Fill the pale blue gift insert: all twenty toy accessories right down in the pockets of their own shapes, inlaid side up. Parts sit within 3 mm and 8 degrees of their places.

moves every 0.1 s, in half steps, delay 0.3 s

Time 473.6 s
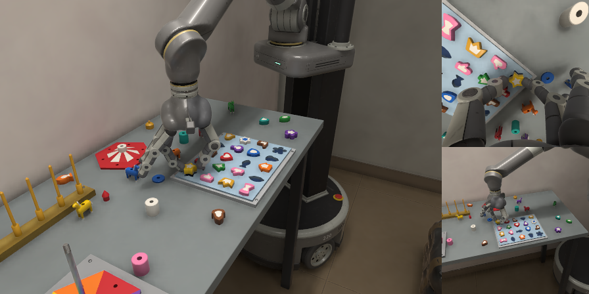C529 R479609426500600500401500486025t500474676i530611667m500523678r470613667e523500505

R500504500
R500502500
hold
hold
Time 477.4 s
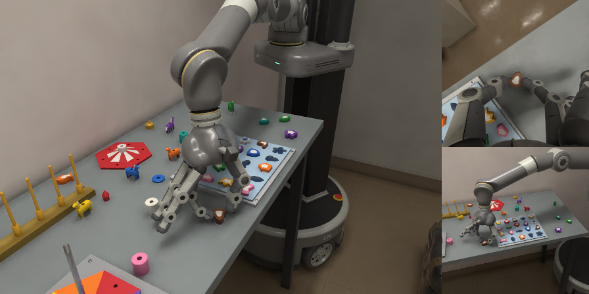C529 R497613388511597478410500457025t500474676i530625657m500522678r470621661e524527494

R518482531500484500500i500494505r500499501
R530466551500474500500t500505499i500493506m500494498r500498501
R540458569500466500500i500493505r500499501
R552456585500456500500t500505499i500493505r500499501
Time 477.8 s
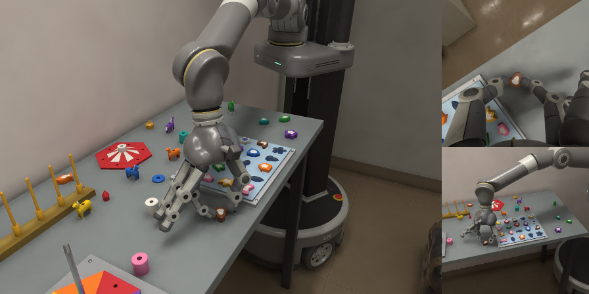C529 R498612390511597479411500454023t500475676i530623658m500520678r470620661e524523495

R557464593502450501500i500494504r500496503
R559480595502450499500i500496503r500498501
R560494598502450499500
R560502598502448499500i500498501r500498501
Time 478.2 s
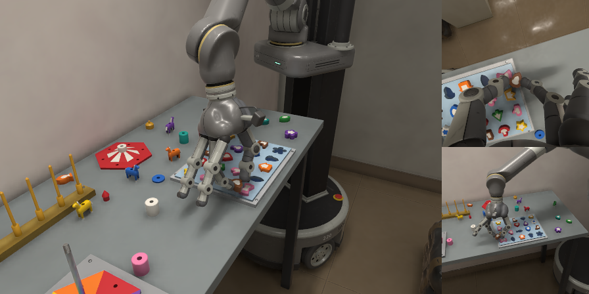C529 R506604403515597481424499434022t500475676i530615664m500520678r470619662e523501504

R559506595502450499500r500495503
R552518583502456499500
R542528567502464499500
R530528547502474499500
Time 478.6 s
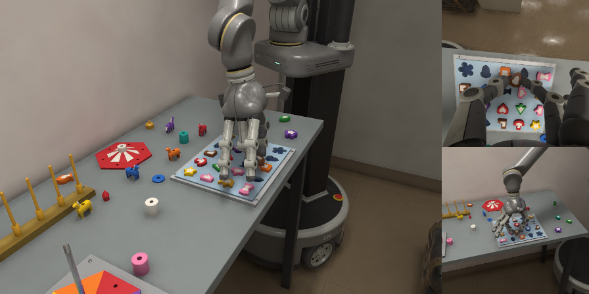C529 R521602427521597489459498409022t500475676i530611667m500520678r470615665e523485517

R518518531502484499500
R508508515
R503502505
hold
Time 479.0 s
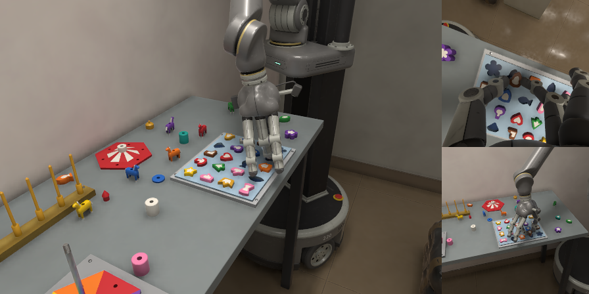C529 R529607441524597495482499402022t500475676i530610667m500520678r470611667e523480522

hold
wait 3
R499502498500498500500
R497504497500496500500
R499506498
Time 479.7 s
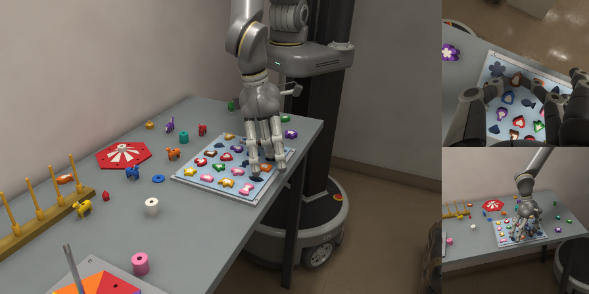C529 R530608442524597496484500401022t500475676i530610667m500520678r470611667e522480522

R500506500
R500508500
R500508500
hold
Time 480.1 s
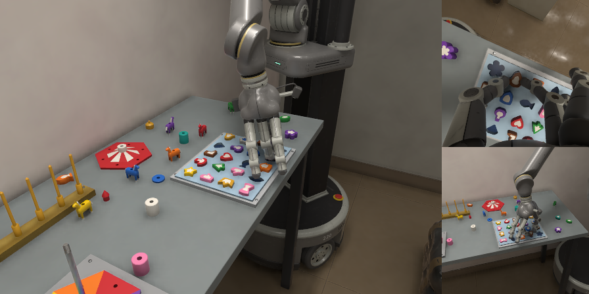C529 R530609441524597496485500401022t500475676i530610667m500520678r470611667e522481521

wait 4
Rt500502499m500497499
R500500500t500501500m500499500
Rt500498500m500502500
R501496502t500497500m500503500
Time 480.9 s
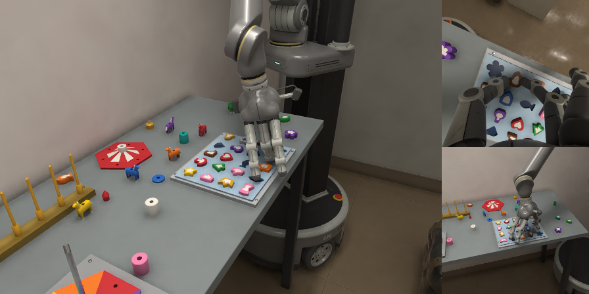C529 R530610441524597496485500401022t500475676i530610667m500520678r470611667e522482521

R514490508501500502500t500496500m500504500
R533480516501500504500t500492500i500504497m500508500r500504498
R549468530501500509500t500494500i500509494m500508500r500509494
R560460543501500511500i500509493r500510493
R564470557502500513500i500508494r500508493
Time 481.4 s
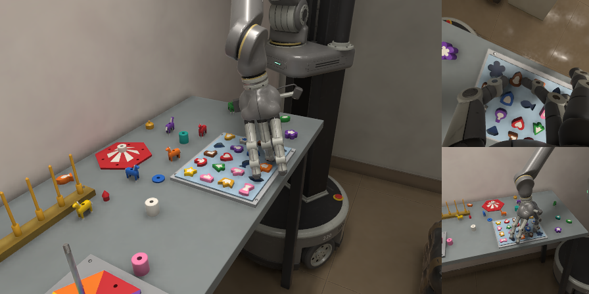C529 R531609442524597497485500401027t500473676i530610667m500523678r470611667e523481521

R562486571504502516500i500506495r500505495
R548496582504502516500r500503497
R534500588504500516500i500503498r500503497
R520506584504500514500r500503497
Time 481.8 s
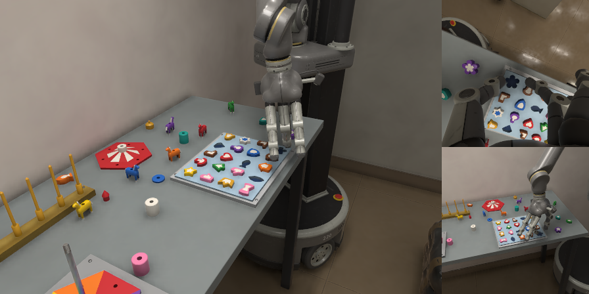C529 R543602451516599497485500401041t500467676i530619661m500531679r470622660e534470528

R511514572503500511500r500503497
R503516553502500507500r500503497
R500514535503500505500r500503497
R499508516r500503497
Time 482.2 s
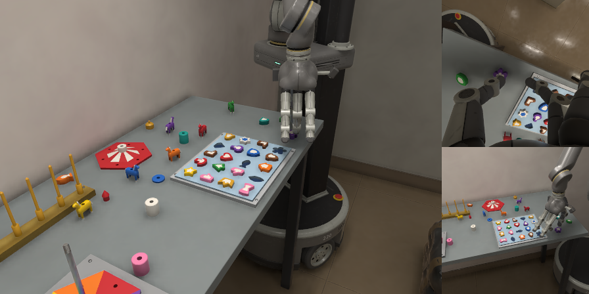C529 R551602467505600499484499401041t500467676i530624657m500531679r470620661e545461538

hold
hold
R498506499t500497499m500503499
R500510500t500494499m500506499
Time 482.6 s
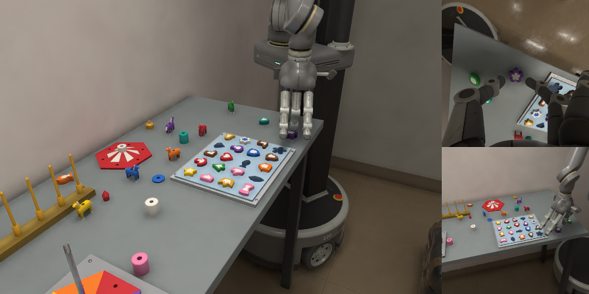C529 R551605478500600500484500401041t500467676i530624657m500531679r470616664e548460541

R500508500
Rt500496500m500504500r500506495
hold
hold
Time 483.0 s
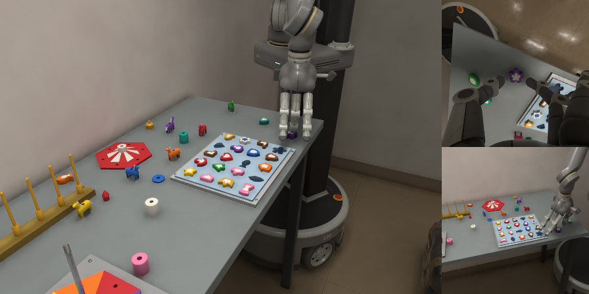C529 R551607478500600500484500401045t500465676i530624657m500533678r470616665e548460539

Rr500505496
Rr500505496
Rr500505496
Rr500504496
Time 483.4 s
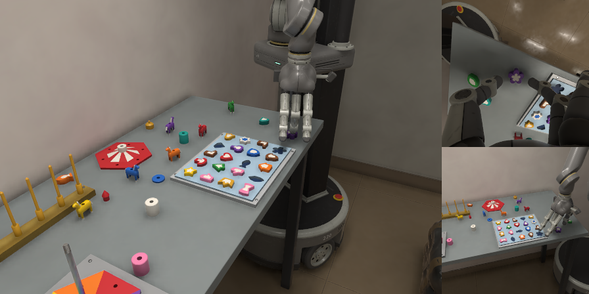C529 R551607478500600500484500401052t500461676i530624657m500537678r470618663e548460539

hold
Rr500503497
R500502500t500504500m500496500r500503497
R500512500t500505500
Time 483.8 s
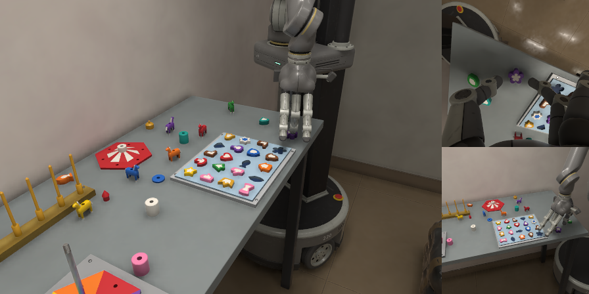C529 R551607478500600500484500401053t500461676i530624657m500537678r470623659e548460539

R500522500500498500500t500505500m500496500
R500526500t500505500m500496500
R500524500t500505500m500496500
R500514500t500505500m500496500
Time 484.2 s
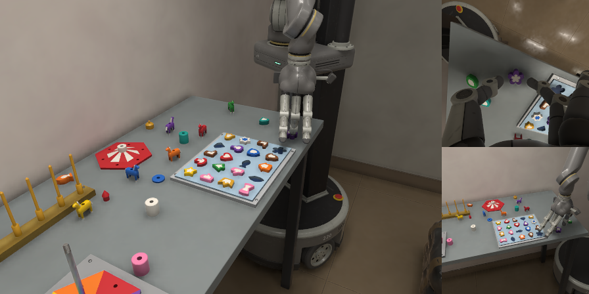C529 R551609478500600500484500401046t500464676i530624657m500534678r470621660e548461538

R502508501t500505500m500496500
R500502500t500505500m500496500
R498498499t500501500m500498500
R493490489t500502499i500497502m500496499r500501499
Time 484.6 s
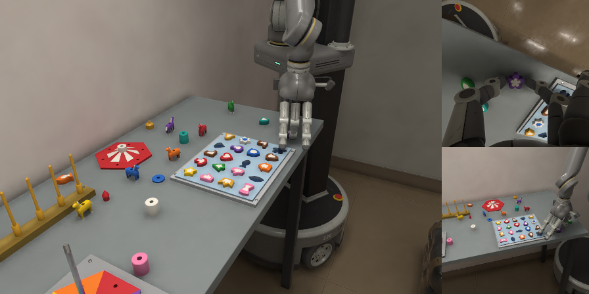C529 R551613478500600500485500401038t500469676i530624657m500530678r470621661e547463535

R489482476t500503499i500495504m500494499r500499501
R481470459500502500500i500494505r500498502
R475462446500504500500i500492506
R468462434i500492506r500498501
